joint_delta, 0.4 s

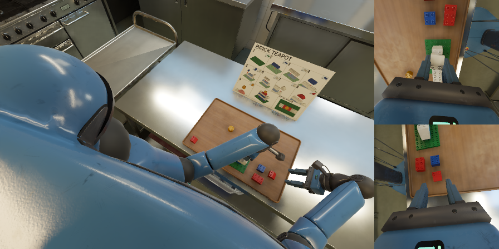R joints 21 13 86 35 -112 75, 481 -244 939, -3 59 -81, 100 5 0, 46. L joints -35 16 95 -1 -109 115, 453 -44 969, 5 -1 -100, -98 18 -5, 31. Torso joints 787. Base. Camera 85 37 1696, 41 28 -87, 57 -82 0

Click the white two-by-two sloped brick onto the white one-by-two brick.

L492520423511532628469 B500500500
